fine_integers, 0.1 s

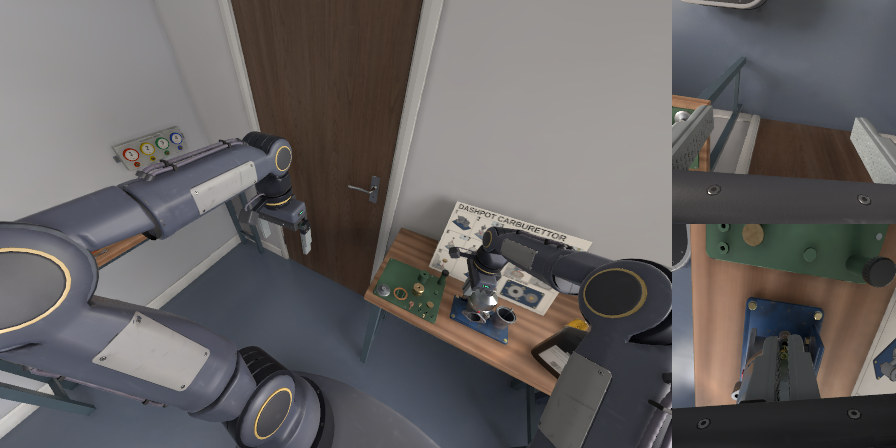R 566 -167 111, 0 0 -100, 98 17 0, 6. L 331 315 338, 0 0 -100, 0 100 0, 110. Base. Camera 47 37 742, 66 32 -68, 44 -90 0
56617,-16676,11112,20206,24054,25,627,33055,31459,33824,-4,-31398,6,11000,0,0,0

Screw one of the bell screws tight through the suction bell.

56620,-16681,10843,20192,24064,25,366,33050,31460,33827,-3,-31407,-1,11000,4,2,1
